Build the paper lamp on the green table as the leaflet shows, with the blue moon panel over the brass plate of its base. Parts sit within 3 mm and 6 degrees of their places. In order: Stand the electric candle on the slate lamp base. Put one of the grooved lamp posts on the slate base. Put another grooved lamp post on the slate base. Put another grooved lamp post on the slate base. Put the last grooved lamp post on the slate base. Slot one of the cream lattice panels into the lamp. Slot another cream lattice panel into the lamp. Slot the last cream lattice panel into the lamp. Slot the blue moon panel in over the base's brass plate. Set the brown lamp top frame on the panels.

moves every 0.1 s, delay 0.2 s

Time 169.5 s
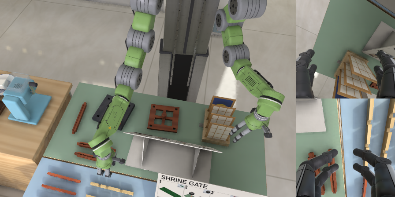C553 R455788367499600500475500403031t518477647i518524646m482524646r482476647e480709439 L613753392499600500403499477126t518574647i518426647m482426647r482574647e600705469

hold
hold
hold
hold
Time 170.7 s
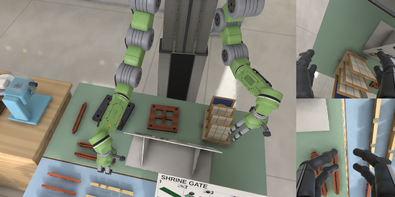C553 R455792372500600500475500403031t518477647i518524646m482524646r482476647e482713445 L613752393500600500403500477126t518574647i518426647m482426647r482574647e600705468

R503511515
R502508508
R501504503
hold
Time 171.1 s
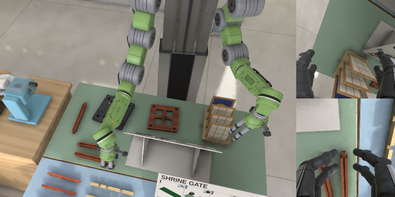C553 R457797379500600500475500403031t518477647i518524646m482524646r482476647e483716450 L613752393500600499403500477126t518574647i518426647m482426647r482574647e600705468

hold
hold
R500502502500501500500
R499507502
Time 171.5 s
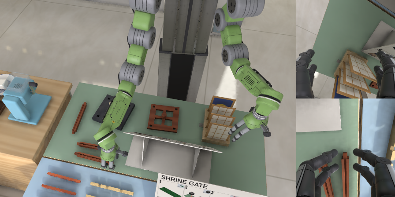C553 R457799380500600500475500403031t518477647i518524646m482524646r482476647e483717450 L613752393500600500403500477126t518574647i518426647m482426647r482574647e600705468

R499513502
R499516501t500503500i500498500m500498500r500503500
R500514502t500505500i500495500m500496500r500506500
R500508501t500505500m500496500
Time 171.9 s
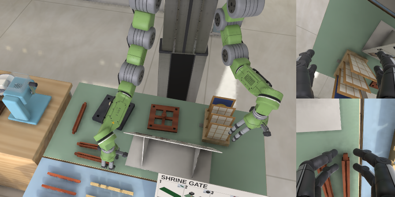C553 R457802380500600500474500403031t518477647i518524646m482524646r482476647e483716449 L613752393500600499403500477126t518574647i518426647m482426647r482574647e600705468

R500504501t500505500i500495500m500496500r500506500
Rt500505500i500495500m500496500r500506500
Rt500505500i500495500m500496500
Rt500505500i500495500m500496500r500506500
